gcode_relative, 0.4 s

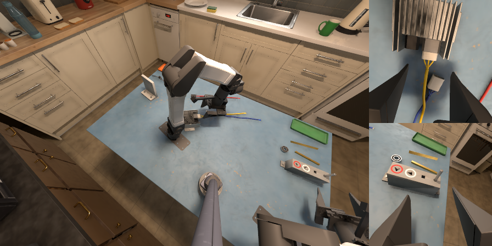R 276 -330 919, 87 19 -46, 43 -75 50, 75. L 259 265 864, -12 14 -98, 67 74 2, 75. Camera -112 48 1430, 37 36 -86, 70 -71 0

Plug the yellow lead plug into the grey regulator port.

T2 G91 G1 X13.1 Y-11.8 Z54.1 A-5.8 B-11.8 C-0.6 S74.9
